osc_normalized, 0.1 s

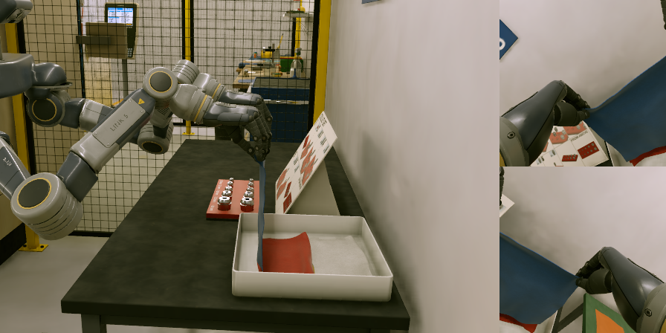R 675 -195 294, 47 2 -88, 88 3 47, 0, tips 14 40 125, 21 51 126, 4 50 125, -12 47 121, -27 49 110. L 679 18 286, 47 -3 -88, -88 5 -47, 0, tips 16 -42 125, 23 -53 127, 5 -50 126, -13 -47 122, -28 -49 109. Base. Camera 681 -1220 554, -2 96 -27, 100 3 2

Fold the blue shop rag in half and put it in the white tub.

[0.000, 0.000, -0.009, 0.000, 0.000, 0.000, 1.00, 0.000, 0.000, 0.000, 0.000, 0.000, 0.000, 0.000, 0.000, 0.000, 0.000, 0.000, 0.000, 0.000, 0.000, 0.000, 0.000, 0.000, -0.008, 0.000, 0.000, 0.000, 1.00, 0.000, 0.000, 0.000, 0.000, 0.000, 0.000, 0.000, 0.000, 0.000, 0.000, 0.000, 0.000, 0.000, 0.000, 0.000, 0.000, 0.000, 0.000]
